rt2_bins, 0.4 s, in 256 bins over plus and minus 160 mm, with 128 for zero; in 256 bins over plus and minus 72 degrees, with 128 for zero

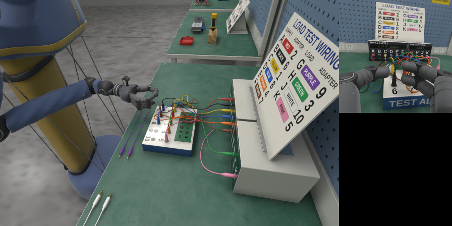R 533 -203 913, 95 -30 -4, -30 -95 0, 21, tips 0 -22 159, 15 21 160, -15 23 161. Base. Camera 640 -906 1416, -5 76 -65, 100 2 -5

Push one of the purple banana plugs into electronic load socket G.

0 135 111 172 133 141 144 220 128 128 128 128 128 128 128 128 128 128 128 128
